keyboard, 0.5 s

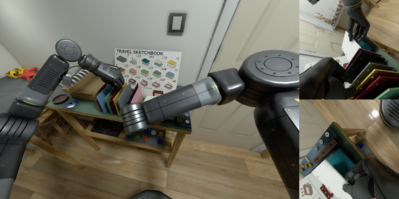R 28 356 323, 15 22 96, 24 94 -25, 0, tips 16 40 125, 22 54 125, 4 52 126, -12 49 120, -27 50 109. L -162 294 412, 9 91 41, -98 0 21, 1, tips 15 -35 125, 16 -58 126, 7 -44 74, -10 -41 66, -22 -39 60. Base. Head 4 33. Camera 1259, -1 68 73, 100 1 0

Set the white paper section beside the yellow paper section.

R> a12 f2 s54 j1 index 0 4 2
